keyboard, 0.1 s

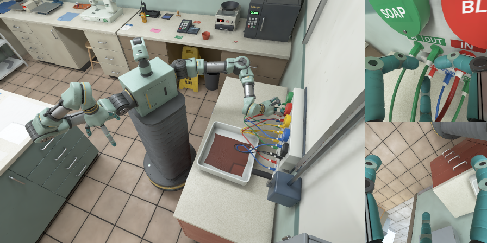R -399 690 495, 0 100 0, 100 0 8, 142, tips 0 -82 147, 71 41 147, -71 41 147. L 515 921 773, 88 37 30, 36 -14 -92, 30, tips 0 23 133, 18 -11 133, -22 -14 132. Base. Camera 1132, -6 79 61, 100 8 0

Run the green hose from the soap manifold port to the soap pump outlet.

L> x1 thumb 0 -1 0
